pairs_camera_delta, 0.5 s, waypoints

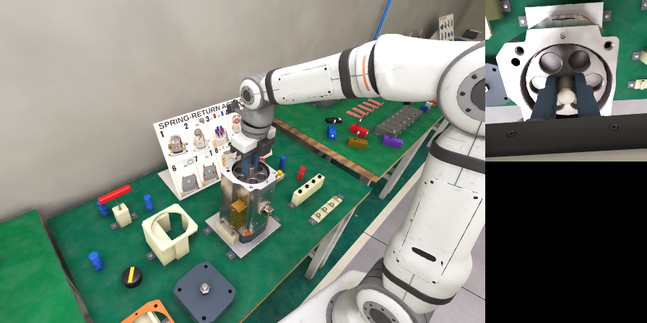R 19 21 699, -8 76 65, 71 -41 57, 20. Base. Camera 1451, 8 -76 -65

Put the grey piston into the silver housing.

position x=-2 y=+18 z=+15 rotation rx=-0.4 ry=+0.3 rz=-0.4 grip=-20
